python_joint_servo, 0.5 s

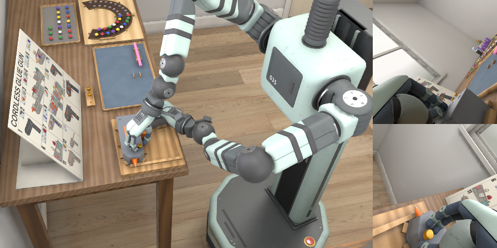R joints 127 13 36 106 30 11 -13, 542 -86 66, -2 0 -100, 98 19 -1, 22, tips 12 22 104, 20 57 106, 5 56 105, -9 33 56. L joints 84 7 52 99 -38 28 -101, 445 -196 60, 35 -65 -68, -31 60 -74, 0, tips 12 -41 102, 19 -43 106, 3 -43 106, -11 -40 103. Torso joints 667. Base. Camera 834 740 1096, -32 -60 -73, -90 43 4
right.servo_j([2.215, 0.220, 0.623, 1.853, 0.524, 0.200, -0.224])
right.gripper.move(0.022)
right.move_thumb(0.012, 0.022, 0.104)
right.move_index(0.020, 0.057, 0.106)
right.move_middle(0.005, 0.056, 0.105)
right.move_ring(-0.009, 0.033, 0.056)
left.servo_j([1.459, 0.131, 0.903, 1.728, -0.661, 0.489, -1.762])
left.gripper.move(0.000)
left.move_thumb(0.012, -0.041, 0.102)
left.move_index(0.019, -0.043, 0.106)
left.move_middle(0.003, -0.043, 0.106)
left.move_ring(-0.011, -0.040, 0.103)
torso.move(0.667)
base.move(0.000, 0.000, 0.000)

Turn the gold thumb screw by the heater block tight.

right.servo_j([2.116, 0.338, 0.460, 1.540, -0.075, -0.493, -1.306])
right.move_thumb(0.013, 0.022, 0.104)
right.move_ring(-0.009, 0.034, 0.055)
left.servo_j([1.449, 0.125, 0.897, 1.711, -0.646, 0.483, -1.751])
left.move_thumb(0.013, -0.041, 0.102)
left.move_index(0.018, -0.036, 0.103)
left.move_middle(0.003, -0.038, 0.104)
left.move_ring(-0.010, -0.038, 0.102)
